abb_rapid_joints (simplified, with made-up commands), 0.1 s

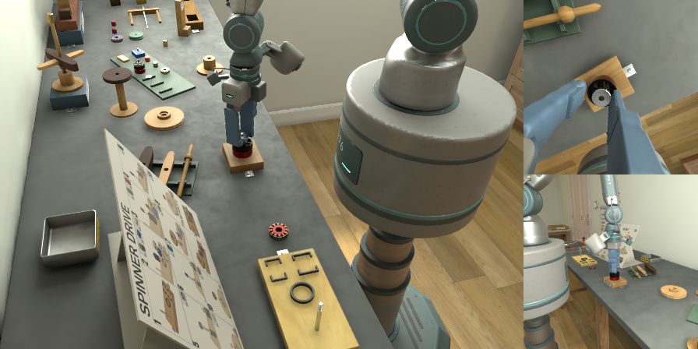R joints 18 36 137 -1 8 -157, 369 -112 74, -1 0 -100, -65 -76 1, 38. Torso joints 260. Base. Camera 500 797 704, -14 -76 -64, -99 17 2
MoveAbsJ [18.2,36.3,136.6,-1.1,7.6,-156.9], v10, fine, tool0;
g_MoveTo 37.8;
Set_torso [260.1];
Set_base [0.0,0.0,0.0];

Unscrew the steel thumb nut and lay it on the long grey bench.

MoveAbsJ [18.2,36.5,137.1,-2.4,6.5,-151.7], v60, fine, tool0;
